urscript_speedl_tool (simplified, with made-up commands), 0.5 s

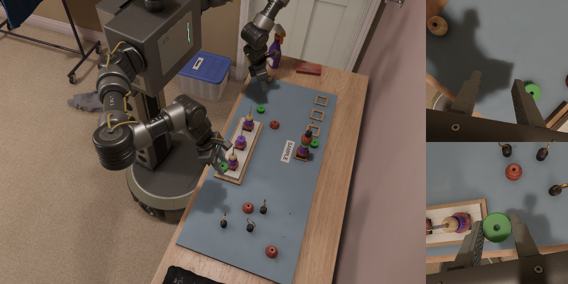R 33 1055 671, 41 91 -12, -28 0 -96, 35. L 223 1131 1146, 26 96 4, 14 0 -99, 41. Camera 1236, 0 81 59, 100 0 0

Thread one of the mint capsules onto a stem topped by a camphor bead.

right: speedl(in_tool([0.010, -0.147, -0.051, 0.00, 0.00, 0.00]), a=5)
right: rq_move(185)
left: speedl(in_tool([0.088, -0.166, 0.078, 0.12, -0.10, -0.44]), a=5)
left: rq_move(159)
